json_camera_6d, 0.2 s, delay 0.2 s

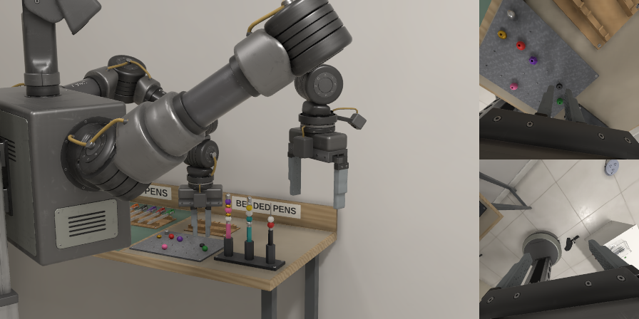R 142 66 1390, 1 98 21, 59 17 -79, 110. L -98 186 1935, 1 98 21, 100 -1 -1, 21. Camera 640, -1 -98 -21
{"right": {"position": [0.142, 0.066, 1.390], "rotation": [0.808, -0.131, 0.575, 0.590, 0.168, -0.790], "gripper": 0.110}, "left": {"position": [-0.098, 0.186, 1.935], "rotation": [0.006, -0.215, 0.977, 1.000, -0.007, -0.007], "gripper": 0.021}}

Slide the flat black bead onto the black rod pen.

{"right": {"position": [0.142, 0.066, 1.390], "rotation": [0.808, -0.131, 0.575, 0.589, 0.168, -0.790], "gripper": 0.110}, "left": {"position": [-0.098, 0.200, 1.938], "rotation": [0.006, -0.215, 0.977, 1.000, -0.007, -0.008], "gripper": 0.021}}
